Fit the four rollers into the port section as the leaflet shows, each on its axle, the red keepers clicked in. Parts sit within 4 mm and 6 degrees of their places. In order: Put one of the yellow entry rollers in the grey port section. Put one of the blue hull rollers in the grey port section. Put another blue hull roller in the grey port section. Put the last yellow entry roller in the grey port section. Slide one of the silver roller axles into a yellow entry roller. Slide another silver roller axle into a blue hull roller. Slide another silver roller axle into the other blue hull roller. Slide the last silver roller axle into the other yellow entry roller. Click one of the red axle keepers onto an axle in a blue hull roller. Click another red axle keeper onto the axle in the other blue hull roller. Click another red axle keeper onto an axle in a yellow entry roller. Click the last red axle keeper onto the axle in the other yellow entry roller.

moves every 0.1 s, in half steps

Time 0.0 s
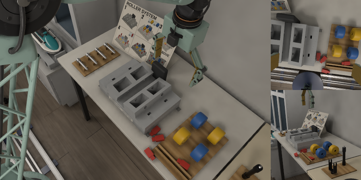C556 R546667393500600500565500424176e460538325

R500500500500500500460
R503502496500500500460
R508504489500500500460
R516522478500500500460
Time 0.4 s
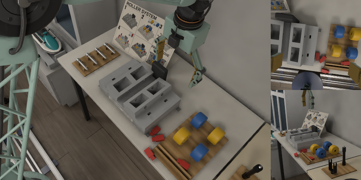C556 R547668391500600500565500424156e461538324

R525546465500500500460
R533574456500500500460
R535594450500500500460
R537606449500500500460
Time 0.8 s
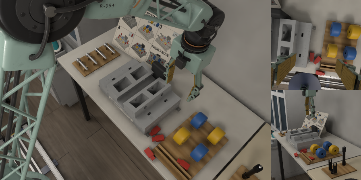C556 R554686382499600500565501424099e469541324

R535610450501500497466
R535610450
R533612451
R533614456498498496500
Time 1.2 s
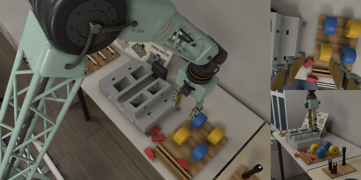C556 R562710371498600501565502424072e483548326

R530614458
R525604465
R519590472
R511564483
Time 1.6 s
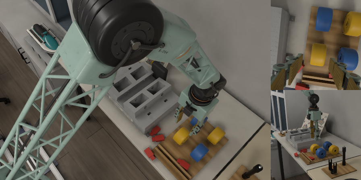C556 R566732364498600500566501425072e497557329

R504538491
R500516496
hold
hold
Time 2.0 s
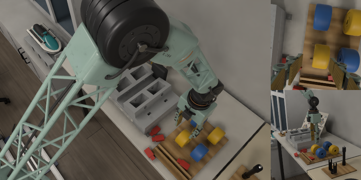C556 R567735363500600500566500425072e500560329

hold
R502500499
R504496495
R509492491503502501500
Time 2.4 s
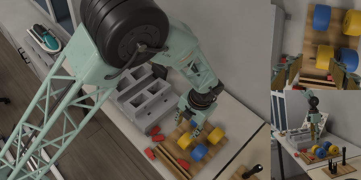C556 R567735363500600500566500425072e500559329

R519494479504504503500
R528500467504504503500
R522506473504502503500
R512510485
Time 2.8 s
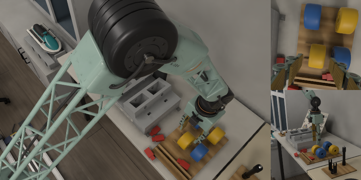C556 R572735357498600503564504423072e503560325

hold
hold
hold
R500500500
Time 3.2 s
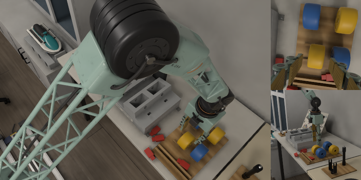C556 R572735357498600503564503423072e504561324

R500502500
R500510500
R498524501497502499500
R498542501496504497500
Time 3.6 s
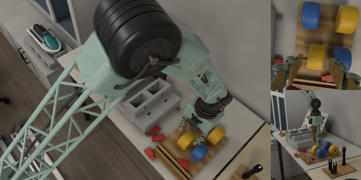C556 R572739357498600502563502423072e505562325

R496550500496502497500
R497542499
R498524501499500498467
R498510501
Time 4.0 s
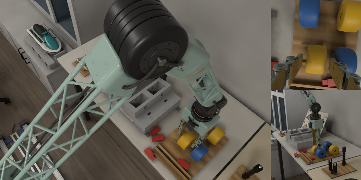C556 R572747357499600500563500422072e509566328

R500508500
hold
R500500500
hold
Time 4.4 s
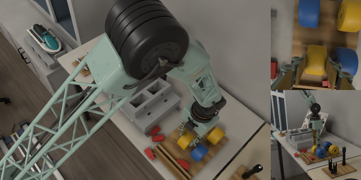C556 R572748357500600500563500422050e509567329

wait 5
R500496500
hold
hold
hold
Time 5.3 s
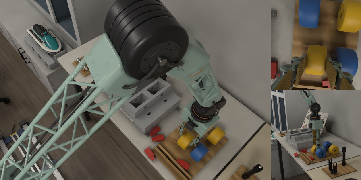C556 R572747357500600500563500422050e509567329

R498488501
R496474505
R482450514497500499500
R466432531496500500500
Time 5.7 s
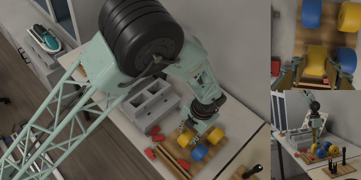C556 R570742358500600500563500422050e505563328

R442424550493498499500
R427428567491498500500
R413434576491498500500
R410440578493498499500
